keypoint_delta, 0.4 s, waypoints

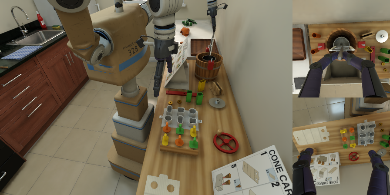R 41 306 448, 0 100 0, 39 0 92, 126, tips 0 -74 146, 0 74 147. L 452 376 1141, 26 97 -6, -21 0 -98, 2, tips 0 9 145, 0 -10 146. Base. Camera 760, -4 65 76, 100 6 0

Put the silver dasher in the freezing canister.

Ri500500500 L502537503501499504500499495t500476485i500537475 B500500500
